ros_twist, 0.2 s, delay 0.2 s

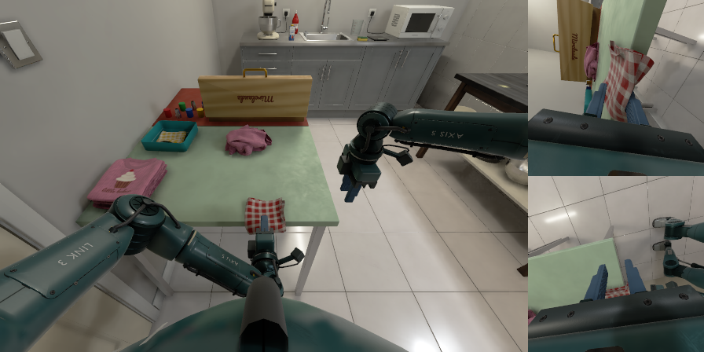R 482 -224 942, 0 1 -100, -100 0 0, 30. L 470 -2 809, 97 1 -25, -25 0 -97, 32. Base. Head 0 43. Camera 112 0 1348, 73 0 -68, 0 -100 0

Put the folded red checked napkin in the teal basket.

right_twist: {linear: {x: 0.000, y: 0.000, z: 0.000}, angular: {x: 0.00, y: 0.00, z: 0.00}}
right_gripper: {position: 0.030}
left_twist: {linear: {x: 0.002, y: -0.001, z: 0.006}, angular: {x: 0.00, y: -0.04, z: 0.02}}
left_gripper: {position: 0.020}
cmd_vel: {linear: {x: 0.000, y: 0.000}, angular: {z: 0.00}}
head: {pan: 0.00, tilt: 0.00}
